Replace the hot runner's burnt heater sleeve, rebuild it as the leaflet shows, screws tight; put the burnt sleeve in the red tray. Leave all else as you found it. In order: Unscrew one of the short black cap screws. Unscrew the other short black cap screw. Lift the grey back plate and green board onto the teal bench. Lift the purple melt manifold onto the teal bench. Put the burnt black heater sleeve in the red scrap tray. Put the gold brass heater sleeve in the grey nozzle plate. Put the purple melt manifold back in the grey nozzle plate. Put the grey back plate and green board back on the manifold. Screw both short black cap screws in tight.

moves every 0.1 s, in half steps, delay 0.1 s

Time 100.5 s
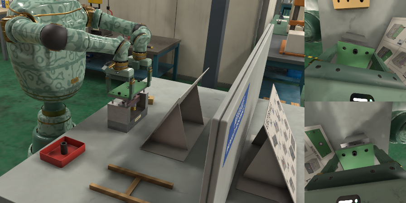C523 R469628555500600500409500541100e418555506 L488628595500600500592500460100e485579667

R496520500 L491520501500498500500
R497526503 L492526499
R497524503 L496524500
R497518503 L496520500
R497510503 L496512498
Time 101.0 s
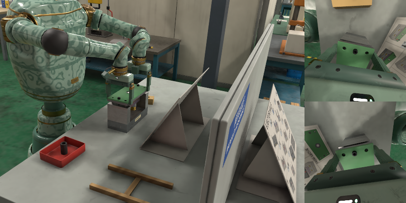C523 R468635555500600500408500540100e418560506 L488636595500600500592500460100e484584667

R497502503 L496504500
hold
hold
R497504503500500500510 L496508498498500499510
hold
R497502501
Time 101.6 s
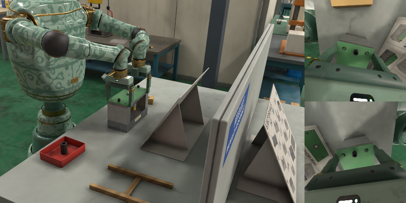C523 R468637556500600501408500540110e418561507 L487637595500600500592500460110e484585667

hold
R500488500498496499500 L499490502500496500500
R500470500498490499500 L499470502500490500500
R497464501500468500500 L499460502500468500500
R497470501499432502500 L497466501500432500500
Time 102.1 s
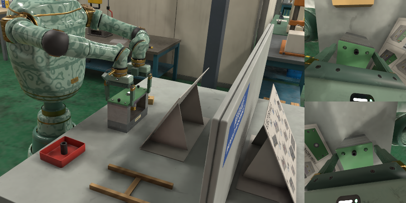C523 R468633555501600500406501534110e418559506 L487633595500600500594500467110e485580667

R498478499499406502500 L497472501500406500500
R500480500499398502500 L499474502500398500500
R500480500500396500500 L499476502500396500460
R498482499500396500500 L499476502499396502460
R498482499500396500460 L501476503499398502460
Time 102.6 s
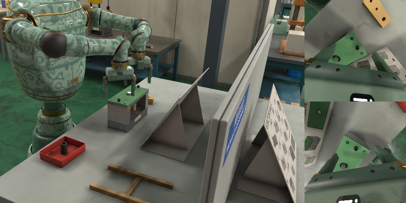C523 R468627555500600500416500446110e417563505 L487626595501600500584500554086e487568667

R499482497500396500460 L501478503500400500460e503464499
R498484495498398499460 L501480503500410500460
R494486493498404499460 L500484504500428500488
R494490493499410502460 L501492509500434500500
R495496491499420502485 L502502512500434500500
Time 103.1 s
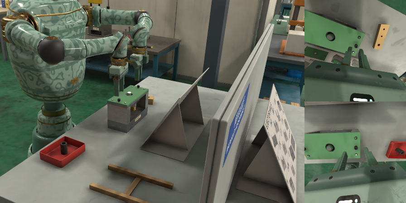C523 R467623554500600500504500400025e415567503 L488621596500600500510500599021e487559668

R495504491500428500500 L504508510500430500500
R496510494500432500500 L503514508500428500500
R497510497500440500500 L500514504500436500500
R498508499498454499500 L499512502500454500500
R500506500498474499500 L499506502500474500500
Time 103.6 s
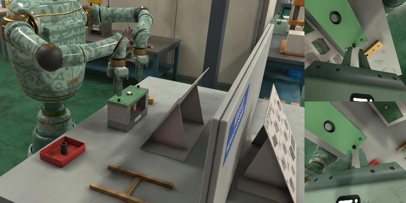C523 R467625552500600500557500418021e413573503 L489625598500600500455500589021e487556669

R500502500500490500500 L500502500500488500500
hold
R499500502500500500500
R499500502
hold
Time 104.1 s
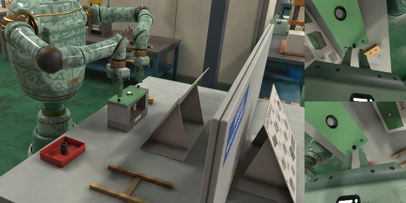C523 R467626553500600500563500423021e414574503 L489625598500600500448500585021e487556669

R498498499
hold
hold
hold
R503500503500494500500 L498510495
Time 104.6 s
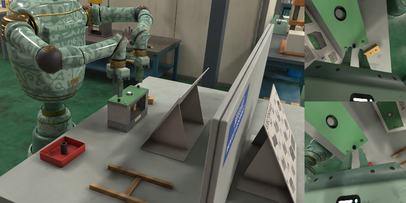C523 R467625552500600500563500423021e413574503 L489625598500600500448500585021e487556669

R506502507500490500500 L496520490
R506510507500490500500 L497526492
R502520505 L499526497e501526498
R500524504500498500500 L500516500e500520504
R499522502 Le500506500
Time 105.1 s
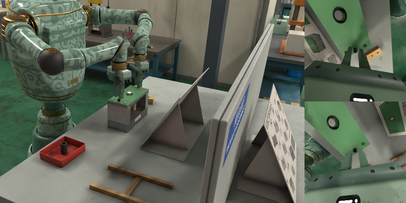C523 R468629554500600500568500427021e414577505 L488631596500600500448500585021e487561667

R500512500
R500504500
hold
hold
R498498499500500500479 L497500501500500500479
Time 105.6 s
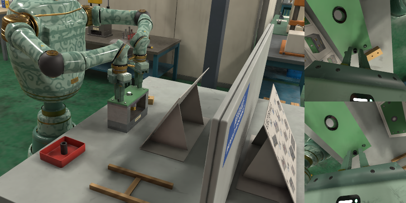C523 R468631554500600500568500427021e414578505 L488631596500600500448500585021e487561667

hold
hold
R500500500
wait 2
R500500500500550500500 L500500500499550502500
R500500500501598498500 L500500500499600502500
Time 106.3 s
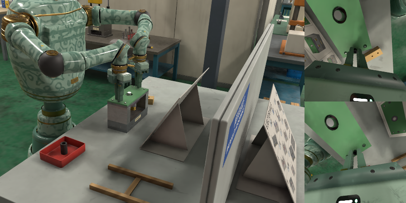C523 R468631554500600500556500417012e414577505 L488631596500600500462500592012e487562667

R500500500501612498500 L500500500500614500500
R500500500500614500500 L500500500500614500500
R500500500500616500500 L499500497498614499500
R500500500500616500500 L499498497498616499500
R500500500501616498500 L499498497499616502500
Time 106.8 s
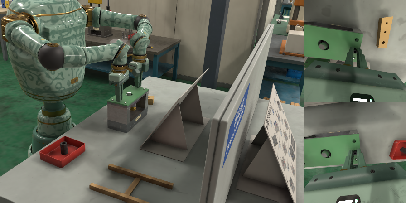C523 R468631554500600500451500413012e415570504 L488632597500600500565500576012e487569668

R500500500501614498500 L499498497499616502500
R500500500500614500500 L499498497498616499500e496534500
R500500500500616500500 L499498497498616499500
R502500501501616498500 L499498497499616502500
R502500501501616498500 L497498497500614500500
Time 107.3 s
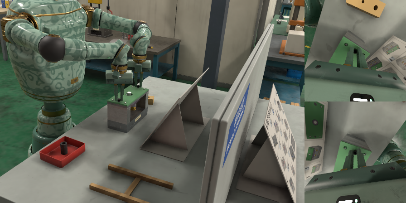C523 R468631554500600500401500515012e416563504 L488632597500600501594500465012e486577669

R502500501501616498500 L498498495498616499500
R502500501501616498500 L498498495497616501500
R502500501501616498500 L497498497497616501500e491534496
R502500501501614498500 L497498497499616502500
R502500501501614498500 L497498497499616502500
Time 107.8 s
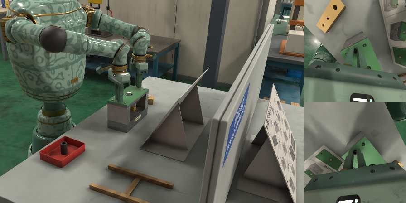C523 R468632554500600500460500591012e417555506 L489632597500600501521501402012e484584668

R502500501501614498500 L497498497498614499500
R502500501501614498500 L497498497498614499500e490532494
R502500501501616498500e508466516 L497498497499616502500
R502500501501616498500 L497498497499616502500
R502500501501616498500 L497498497498616499500
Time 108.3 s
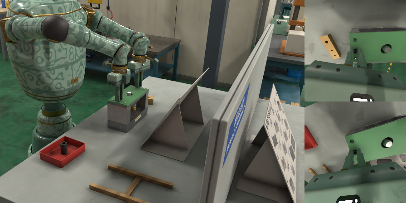C523 R468632554499600500564500577012e419546509 L488632597500600501422500437012e481592666

R502500501501616498500 L499498497498616499500
R502500501501608498500 L499498497500610500500e485530489
R502498501499574497500 L499498497500574500500
R502498501499536497510 L499496497499536502510
R502498501500512500509
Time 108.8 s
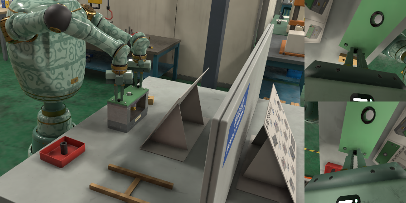C523 R468632554500600500600500508012e420540513 L488632597500600501401500512013e478598665

R502498501500502500500 L501498498498502499500
L500500500
R497500501501490498500 L497498501500492500500
R497500501500450500500 L497498501500450500500
R500500500500408500500 L498500499500406500500e510478506
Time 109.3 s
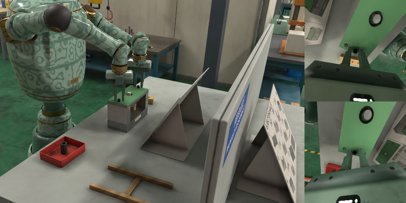C523 R468632554500600500595500533021e420541512 L488632596500600500401500487022e479596665

R500500500500388500500 L500500500500388500500
R498500499498384499500 L499500502500384500500
R498500499497384501500 L499498502499384502500e511474509
R499498502499384502500 L499498502499384502500
R499498502500384500500 L499500502500384500500
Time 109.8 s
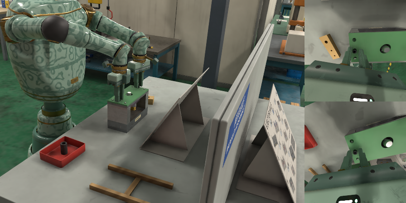C523 R468632554500600500524500597021e418550508 L488632596500600500457500410022e482589667

R498500499500384500500 L498498499500384500500
R498500499499382502500 L498498499500384500500e509476504
R500500500497384501500 L499500502500384500500
R500500500498386499500 L499500502500384500500
R499500502500386500500 L499498502499384502500
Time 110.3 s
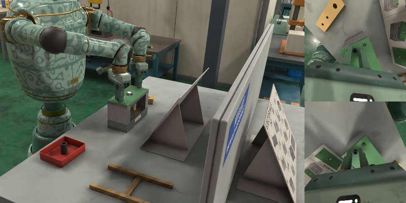C523 R468632554500600500423500564021e417559505 L488632596501600500562500422022e485581668

R497500501500384500500 L498498499499384502500
R500500500500384500500 L498498499500384500500e504478500
R500500500499384502500 L497500501502386501500
R498500499497384501500 L499500502502384501500
R499498502500384500500 L500498500500384500500
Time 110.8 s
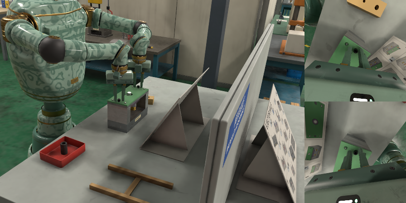C523 R468632554500600500409500460021e416567504 L488632596500600501598500521022e486574668

R499498502500384500500 L498498499498384499500
R498500499500386500500 L497498501500386500500
R498500499500384500500 L499500502500384500500e502478501
R499500502500384500500 L499500502500384500500
R499500502500384500500 L499498502500384500500
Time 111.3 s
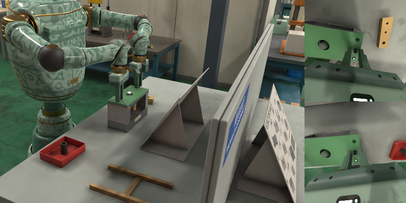C523 R468632554500600500507500400021e415574504 L488632596500600500514500599022e487566668

R499500502500384500500 L500498500500384500500
R499500502500392500479 L498500499500392500478
R500500500500428500500 L497498501500426500500
R498498499500468500500 L499498502500468500500
R498498499498490499500 L500498500500490500500
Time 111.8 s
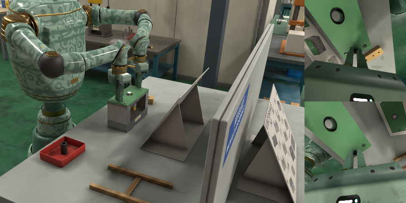C523 R468632554500600501568500427012e414580505 L488632596500600501448499586012e487560666

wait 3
R498500499500500500500
hold
hold
R498500499500550500500 L500498500498550499500
R500500500500598500500 L500498500498598499500
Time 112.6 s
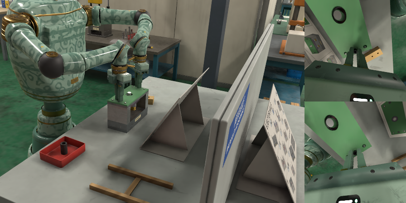C523 R468632554500600500565500424012e414579505 L488632596500600500452499588012e487561667

R500500500500616500500 L500498500500614500500e500534506
R498500499500616500500 L500498500500616500500
R498500499501614498500 L499498497499616502500
R500500500501616498500 L499498497500616500500
R500498500500616500500 L499498497498616499500
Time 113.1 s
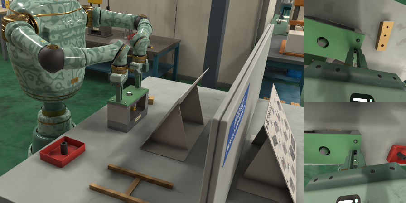C523 R468632554500600500462500408012e415571504 L488632597500600501556500583012e487569668

R499498502500614500500 L499498497497614501500
R499498502501616498500 L499496497497616501500
R499498502501616498500 L499496497498616499500
R499498502501614498500 L500496496498616499500e494532498
R501498503501614498500 L498496495500616500500
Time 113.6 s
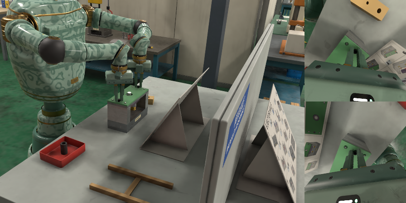C523 R468632554500600500400500493012e416564504 L488632597500600500599500486012e486577669

R501498503503614499500 L498496495498614499500
R501498503503616499500e506468507 L498496495497616501500
R502498501501616498500 L497496497497616501500
R502498501501614498500 L497496497497614501500
R502498501501616498500 L497496497498616499500e490530494
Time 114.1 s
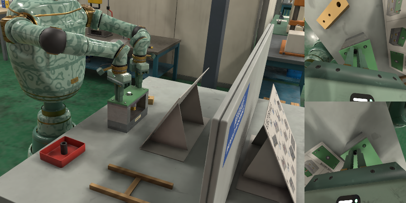C523 R468632554499600500450500586012e417556506 L489632597500600500532500405012e484584668

R502498501501616498500 L497496497498616499500
R502498501501614498500 L497496497499616502500
R502498501499614497500 L497496497500616500500
R502498501499616497500 L497496497498616499500e488532493
R502498501501616498500 L499496497498614499500
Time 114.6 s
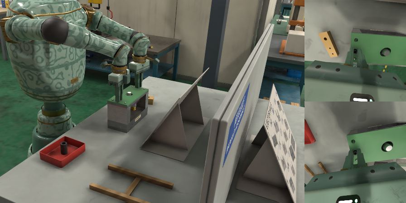C523 R468632554499600500555501584012e419547509 L488633597500600501429501429012e481592667

R502498501501616498500e507460520 L499494497500616500500
R502498501501608498500 L499494497500610500500
R502498501499574497500 L499494497497576501500
R502498501499536497510 L499494497497536501510
R502498501501512498509
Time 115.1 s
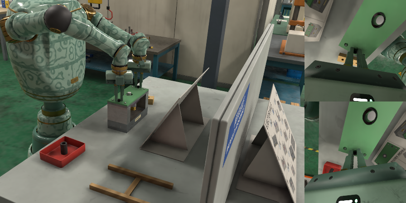C523 R468632554500600500599500510013e420540513 L488633597500600500401500510014e478597665

R500498500500502500500 L498498499500502500500
Le497508497
R498500499500492500500 L499500502500492500500
R498500499500450500500 L499500502500450500500
R498498499500406500500 L498500499500406500500
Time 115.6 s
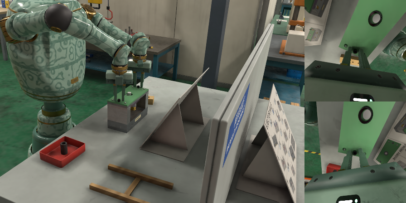C523 R468632554500600500597500523021e420541512 L488632596500600500400500497022e479597665

R500500500500388500500 L498498499500388500500
R500500500500384500500 L499498502500384500500e512474507
R500500500498384499500 L499500502500384500500
R497500501498384499500 L499500502499384502500
R497500501499386502500 L500498500499384502500
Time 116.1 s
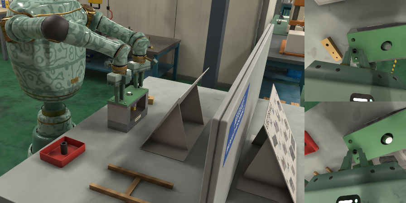C523 R468632554500600500534500594021e418551507 L488632596500600500447500415022e482589667

R500498500499384502500 L498498499500384500500e510474502
R500498500500384500500 L497498501500386500500
R498500499498384499500 L499500502500386500500
R497500501498386499500 L499500502499384502500
R499500502499386502500 L499498502499384502500e506476500
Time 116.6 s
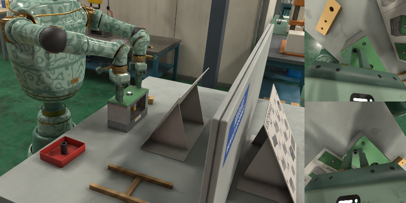C523 R468632554500600500431500572021e417559505 L488632596500600500553500415022e485581669

R500500500499384502500 L500498500502384501500
R500500500500384500500 L498500499502384501500
R498500499500384500500 L497498501500384500500
R497500501498384499500 L497498501500384500500
R499498502498384499500 L497498501500384500500e503480499
